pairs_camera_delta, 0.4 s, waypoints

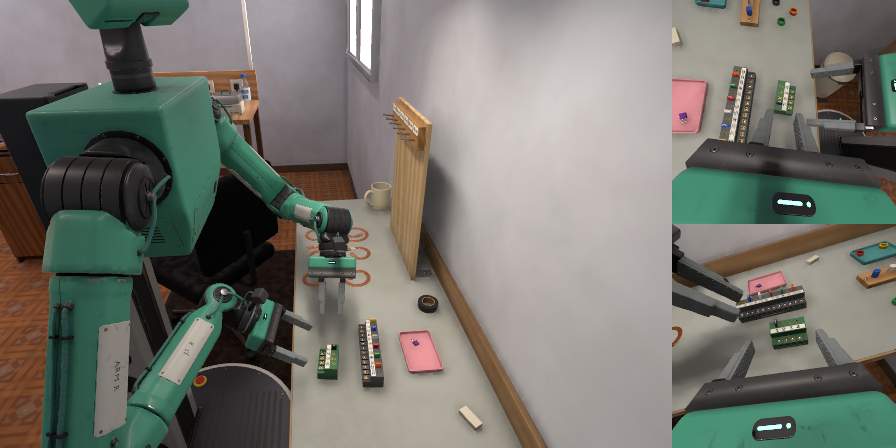R -72 265 842, 87 44 21, -6 51 -86, 91. L -11 198 873, -3 98 -19, -100 -2 6, 31. Camera 718, -2 -87 -50

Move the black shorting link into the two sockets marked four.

R: position x=+54 y=+45 z=+17 rotation rx=+0.0 ry=-0.5 rz=-0.3 | L: position x=+7 y=+50 z=-10 rotation rx=+0.1 ry=-0.1 rz=+0.2 grip=-2
